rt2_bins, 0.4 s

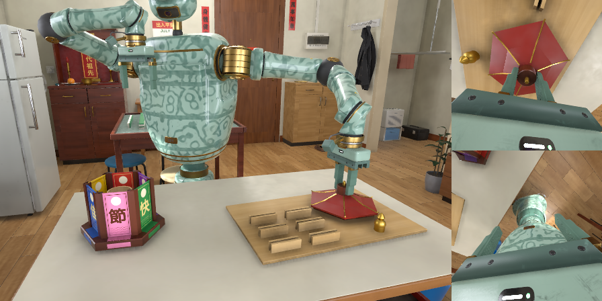R 285 -17 336, 0 0 -100, 0 -100 0, 110. L 218 636 70, 0 -1 -100, -69 -72 0, 35. Base. Camera 1059 694 403, -86 -43 -28, -45 89 0

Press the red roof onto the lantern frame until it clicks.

0 128 128 128 128 128 128 0 141 110 187 128 128 126 255 128 128 128
